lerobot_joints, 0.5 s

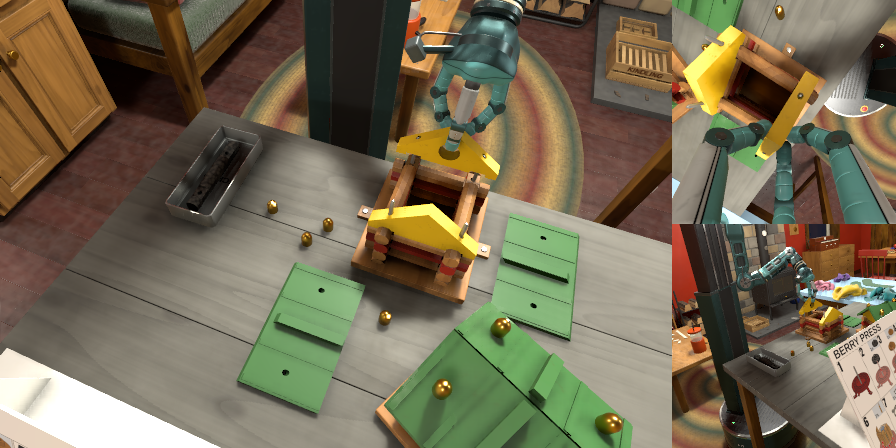R joints -33 -7 125 -42 -88 -130, 378 81 163, 16 -8 -98, -87 45 -18, 15, tips 0 -25 153, 10 6 148, -10 6 148. Torso joints 790. Base. Camera 818 -150 590, -56 8 -82, 10 99 2
{"j1.pos": -33.4, "j2.pos": -7.1, "j3.pos": 125.3, "j4.pos": -42.1, "j5.pos": -88.4, "j6.pos": -129.8, "grip.pos": 10, "thumb_x.pos": 0.0, "thumb_y.pos": -24.8, "thumb_z.pos": 153.5, "index_x.pos": 9.8, "index_y.pos": 5.6, "index_z.pos": 148.2, "middle_x.pos": -9.9, "middle_y.pos": 5.7, "middle_z.pos": 148.2, "t1.pos": 789.6, "forward.pos": 0.0, "left.pos": 0.0, "turn_left.pos": 0.0}

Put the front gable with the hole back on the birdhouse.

{"j1.pos": -33.4, "j2.pos": -8.6, "j3.pos": 120.5, "j4.pos": -42.4, "j5.pos": -83.6, "j6.pos": -125.4, "grip.pos": 0, "thumb_x.pos": 0.0, "thumb_y.pos": -6.4, "thumb_z.pos": 145.5, "index_x.pos": 0.3, "index_y.pos": 0.7, "index_z.pos": 142.6, "middle_x.pos": -1.3, "middle_y.pos": 0.7, "middle_z.pos": 143.3, "t1.pos": 789.6, "forward.pos": 0.2, "left.pos": 0.0, "turn_left.pos": 0.0}
